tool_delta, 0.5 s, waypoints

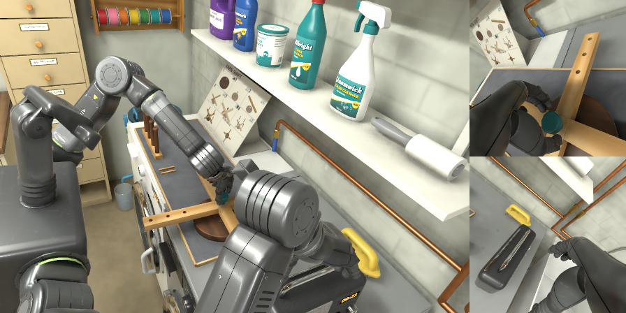R 150 429 309, 0 100 0, 90 0 44, 96, tips 15 -12 123, 21 106 124, 4 106 125, -13 107 122, -28 104 102. L 14 646 725, 1 100 0, -31 0 -95, 46, tips 15 -16 124, 23 -77 125, 6 -77 125, -10 -40 66, -21 -40 59. Base. Camera 762, 4 57 82, 100 -8 0

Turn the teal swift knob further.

R500500500 L499501501501499388499t500500500i500500500m500500500r500500500l500500500 B500500500
